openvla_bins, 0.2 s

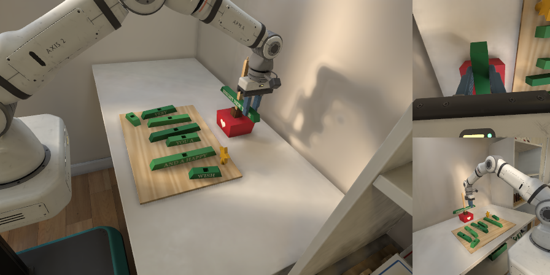R 150 -91 804, -10 79 61, -90 19 -39, 25. Base. Camera 529, 9 -79 -61

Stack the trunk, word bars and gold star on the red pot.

127 137 135 128 128 128 0 128 128 128
